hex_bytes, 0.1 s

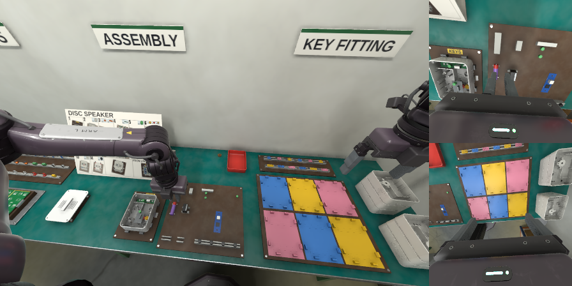R 393 340 236, 0 100 0, 99 0 -11, 110. L -148 573 279, 0 100 0, 100 0 -9, 18. Base. Camera 645, 0 71 70, 100 0 0

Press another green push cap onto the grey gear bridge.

80080080080080080000086591080C800800800D6B800800800
